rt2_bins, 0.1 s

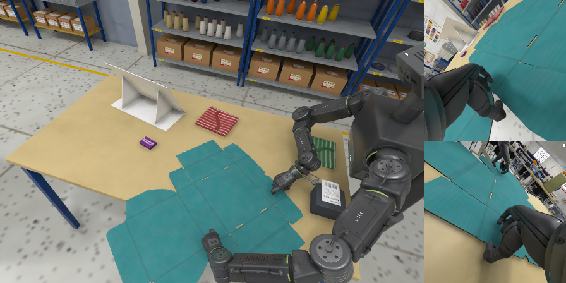R 316 124 4, 6 6 -100, 72 69 9, 29, tips 14 11 90, 13 68 91, 5 37 63, -8 34 56, -18 33 50. L 506 463 5, 6 -9 -99, -59 80 -11, 27, tips 12 -13 90, 13 -68 91, 5 -36 63, -8 -34 56, -18 -33 50. Base. Camera 448 786 906, 21 -66 -72, -93 -37 7

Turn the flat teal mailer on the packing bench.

0 128 127 128 128 128 128 213 128 128 128 128 128 128 128 128 128 128 128 128 128 128 128 128 128 128 128 128 128 176 128 128 128 128 128 128 128 128 128 128 128 128 128 128 128 128 128 128
